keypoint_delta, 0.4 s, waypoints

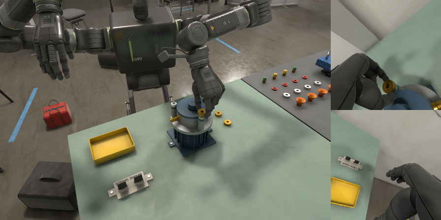R -299 288 559, 0 100 0, 17 0 -99, 96, tips 15 -12 123, 21 106 124, 4 106 125, -13 107 122, -28 104 102. L 94 437 501, -1 100 0, -43 -1 90, 12, tips 14 -28 124, 15 -66 125, 6 -44 63, -10 -41 57, -22 -41 51. Base. Camera 1417, -3 65 76, 100 5 0

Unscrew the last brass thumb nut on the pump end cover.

R499500500t500500500 L498499500496500472508499523t502489497i501510497m500499499r499498499l500500500 B500500500
